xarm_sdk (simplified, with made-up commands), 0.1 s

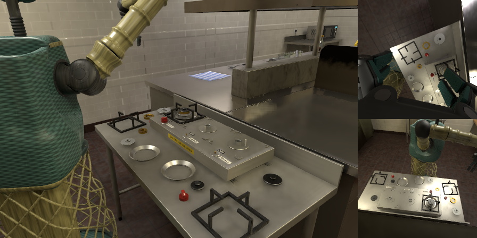R 664 -255 1315, 0 0 -100, 0 -100 0, 112. Base. Camera -897 -664 1475, 92 7 -38, 6 -100 -3
arm.set_servo_cartesian([664.5, -254.7, 1315.1, 180.0, 0.0, 0.0])
arm.set_gripper_position(849)
base.move(0.0, 0.0, 0.0)

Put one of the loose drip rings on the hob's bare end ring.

arm.set_servo_cartesian([663.3, -255.7, 1315.8, 180.0, 0.0, 0.0])
arm.set_gripper_position(850)
base.move(0.1, 0.0, -5.5)
